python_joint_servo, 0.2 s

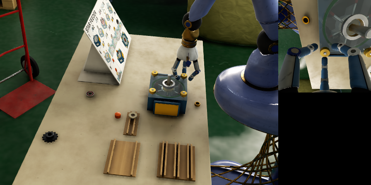R joints -11 20 -14 138 14 23 3, 364 -7 97, 0 1 -100, 96 -29 0, 41, tips 0 -29 147, 25 15 147, -25 14 146. Torso joints 590. Base. Camera 187 1270 980, 22 -76 -61, -95 -31 4
arm.servo_j([-0.200, 0.356, -0.246, 2.411, 0.237, 0.394, 0.044])
arm.gripper.move(0.041)
arm.move_thumb(0.000, -0.029, 0.147)
arm.move_index(0.025, 0.015, 0.147)
arm.move_middle(-0.025, 0.014, 0.146)
torso.move(0.590)
base.move(0.000, 0.000, 0.000)

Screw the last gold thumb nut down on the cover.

arm.servo_j([-0.072, 0.350, -0.107, 2.409, 0.108, 0.389, -0.367])
arm.move_middle(-0.024, 0.014, 0.147)
